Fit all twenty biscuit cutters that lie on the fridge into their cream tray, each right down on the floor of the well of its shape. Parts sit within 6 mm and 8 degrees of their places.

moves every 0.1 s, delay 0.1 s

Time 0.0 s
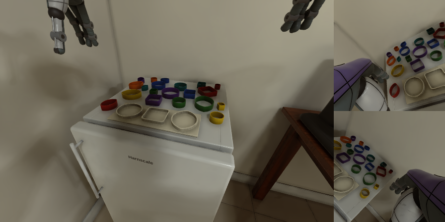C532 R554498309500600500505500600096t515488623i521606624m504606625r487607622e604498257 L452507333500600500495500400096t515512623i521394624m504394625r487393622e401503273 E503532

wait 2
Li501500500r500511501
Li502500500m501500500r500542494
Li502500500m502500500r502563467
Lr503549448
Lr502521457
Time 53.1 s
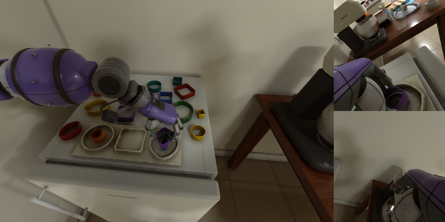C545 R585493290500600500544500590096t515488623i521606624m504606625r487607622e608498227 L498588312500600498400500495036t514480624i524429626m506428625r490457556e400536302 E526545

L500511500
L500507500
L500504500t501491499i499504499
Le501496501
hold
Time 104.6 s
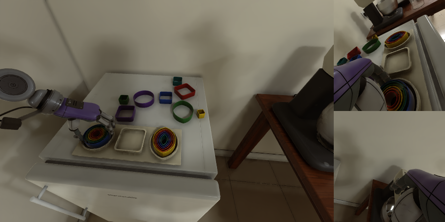C545 R585493290500600500544500590096t515488623i521606624m504606625r487607622e608497227 L443591317501600499405500468076t516499624i523408625m506409625r489457556e376521257 E526545

L500497500t500501500i500498500m500497500
L501494500t500502500i500497500m500497500
L501487500t500505500i500494500m500495500r500501502
L501483501t499506500i500493500m500494500r500501505
L505486503i500496500r501501505
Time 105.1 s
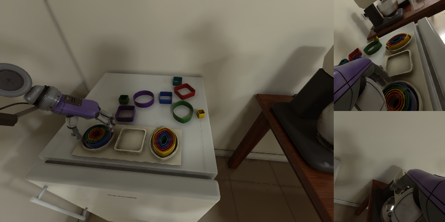C545 R585493290500600500544500590096t515488623i521606624m504606625r487607622e608497227 L443586317500600499405500468088t516505624i523401625m506403625r489458558e376521256 E526545

L512491505r501501506
L524495510r500501505
L535498515r500501504
L546500519
L553500522
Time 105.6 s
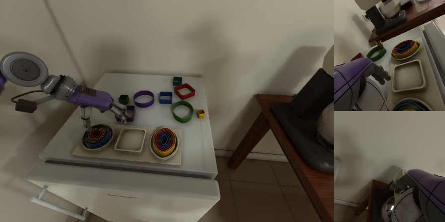C545 R585493290500600500544500590096t515488623i521606624m504606625r487607622e608497227 L458584323500600498405500468092t515507624i523400625m506400625r490460565e380524270 E526545

L556500524501500500500
L558500524
L557500524e536518552
L558500524
L557500524502500500500
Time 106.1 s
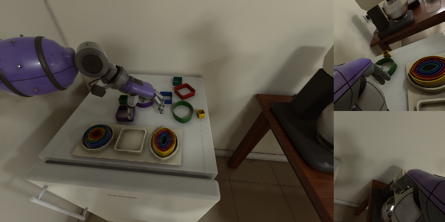C545 R585493290500600500544500590096t515488623i521606624m504606625r487607622e608497227 L488584336500600498405499468092t515507624i523400625m506400625r490460566e397534299 E526545

L557501523
L551502522
L544505519
L533509514
L522511510
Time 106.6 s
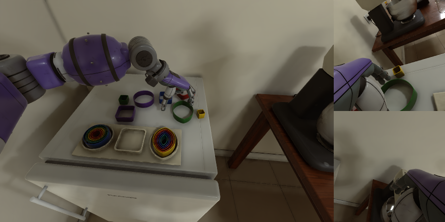C545 R585493290500600500544500590096t515488623i521606624m504606625r487607622e608497227 L513586346500600499405500468092t515507624i523400625m506400625r490460566e420540315 E526545

L511508506
hold
hold
hold
hold
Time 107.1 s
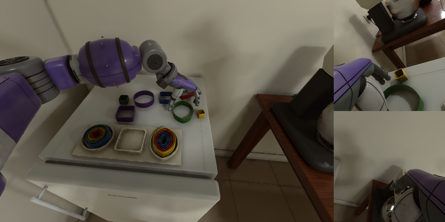C545 R585493290500600500544500590096t515488623i521606624m504606625r487607622e608497227 L516588348500600500405500468092t515507624i523400625m506400625r490460566e423541316 E526545

L500510500t500496500i500504500m500504500
L500518500t500493500i500506500m500506500
L499517500500501500500i500505500m500506500
L499509501t499494500i500506500m501506500
Lt499498500i500506500m501501500
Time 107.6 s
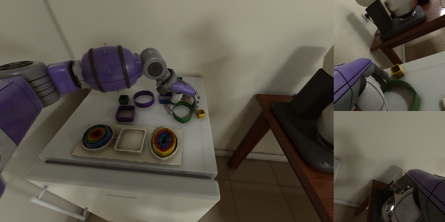C545 R585493290500600500544500590096t515488623i521606624m504606625r487607622e608497227 L516594348500600500405500469079t515500624i523407625m506406625r490460566e423544315 E526545

L500502500i500506500
Lt500494501i500501501m500502501
L500499500t501488501i500502500m500505500r500500498
L500490500t501487501i500503500r500500497e499492501
L500480499t501489501i500505500r500500497
L497473494r500500497
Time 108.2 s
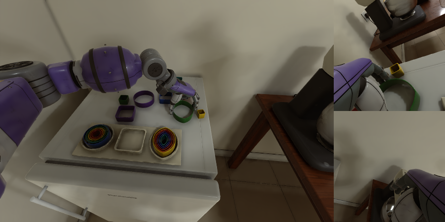C545 R585493290500600500544500590096t515488623i521606624m504606625r487607622e608498227 L516591348500600500405500469077t515499624i524408625m507406625r490460563e422542316 E526545

L494472487m499506500r500500497
L488478476500501500500r500500497
L483488465500502501500
L477495454500502500500r500499497
L474499447500502500500
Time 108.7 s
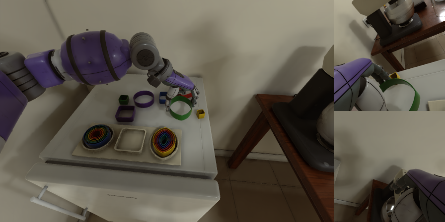C545 R585493290500600500544500590096t515488623i521606624m504606625r487607622e608498227 L510581336500600501405500470076t516499625i524408625m506407625r490460559e412538311 E526545

L474501448499502500500
L479502456499502500500t500490500m500505500r500499499e475493481
L484505466499502500500
L489505478
L494504489499501501500r500499499
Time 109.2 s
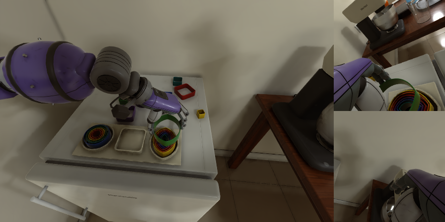C545 R585493290500600500544500590096t515488623i521606624m504606625r487607622e608498227 L499582314500600501404501473076t516499624i524408625m506407625r490458556e400536302 E526545

L498501496
hold
hold
L500503500500502500500
L500507500500504500500
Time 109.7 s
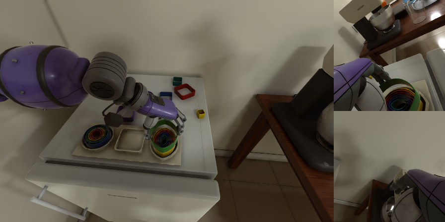C545 R585493290500600500544500590096t515488623i521606624m504606625r487607622e608498227 L497583312500600500403500475076t516499624i524408625m506407625r490457556e399536301 E526545

L500511500
L500514500
L499515500
L500514500
L500511500
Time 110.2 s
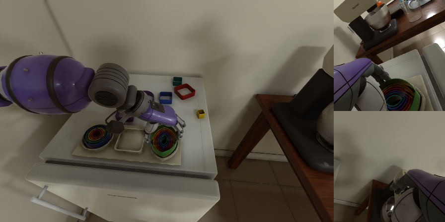C545 R585493290500600500544500590096t515488623i521606624m504606625r487607622e608498227 L497590312500600500403500477076t516499624i524408625m506407625r490457556e399538301 E526545

L500507500
L500504500
hold
hold
Lt499492500i499504500m501503500
L499501500t500497500i500501500m500501500
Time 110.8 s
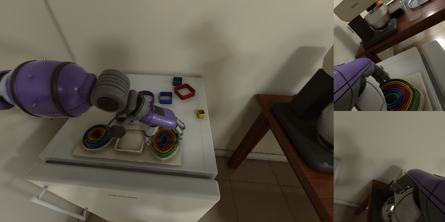C545 R585493290500600500544500590096t515488623i521606624m504606625r487607622e608498227 L498591312501600501403501477076t516499624i524409625m506407625r490457556e399538301 E526545

Lt500501500i500499500m500499500
Li500498500m500499500
L500498500t500502500i500498500m500498500
L500494500t500502500i500497500m500497500
L501487500500501500500t500505500i500494500m500494500r500501502
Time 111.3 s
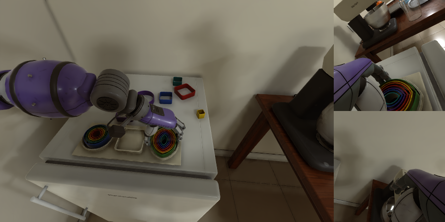C545 R585493290500600500544500590096t515488623i521606624m504606625r487607622e608498227 L497591312500600500403500477081t515502624i523406625m507405624r490457556e399538301 E526545

L500483501t500508500i500494501m500492501r500501505
L498485505500499500500t500506500r500503506
L495490512i500497500r500502506
L491495522500497500500r500501505
L487498532500495500500t500499500
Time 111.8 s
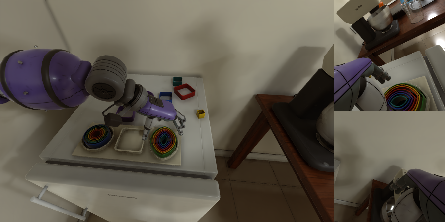C545 R585493290500600500544500590096t515488623i521606624m504606625r487607622e608498227 L496584315500600500403500476096t515510624i524398626m507397625r490460563e398536300 E526545

L483499542500494500500r500500502
L480500550500493500500
L478500552500493500500
L478500554500492500500
L478500553500492500500e506499506
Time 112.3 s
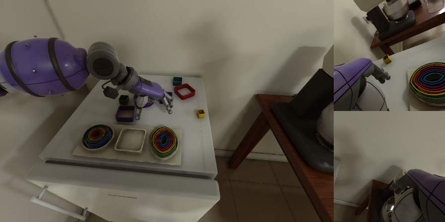C545 R585493290500600500544500590096t515488623i521606624m504606625r487607622e608498227 L486584339500600500406500465096t515509624i524397625m507397625r490460566e397535299 E526545

L479501552500493501500e508499508
L481503547501494501500e509500509
L484505540501494500500
L488509530501495500500
L492510521501497500500
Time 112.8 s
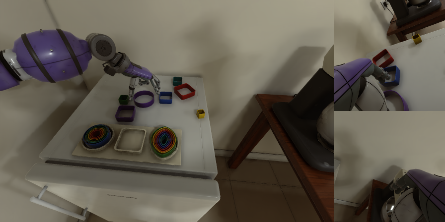C545 R585493290500600500544500590096t515488623i521606624m504606625r487607622e608497227 L476585363500600499411500454096t515509624i524397625m507397625r490460566e402536303 E526545

L496507510
hold
hold
hold
L500510500t500493501i500503500m500505500
